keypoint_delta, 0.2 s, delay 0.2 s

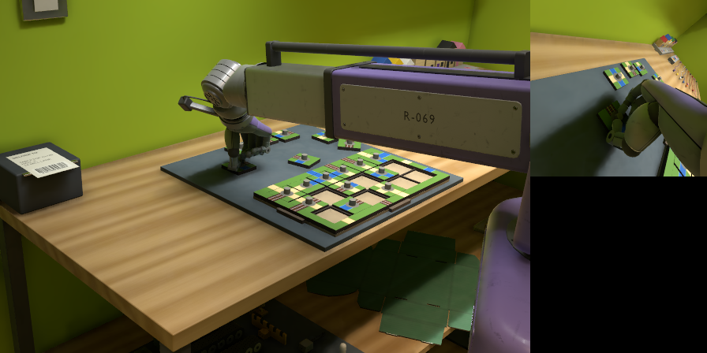R -28 504 1205, 0 100 0, 37 0 93, 0, tips 18 34 104, 19 60 104, 6 36 86, -9 31 78, -19 32 70. Camera 517, 2 40 92, 100 -4 0

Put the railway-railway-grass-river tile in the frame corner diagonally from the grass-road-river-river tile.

R500495499499499501499499501t500502499i501498499m500500498r500500497l501500499
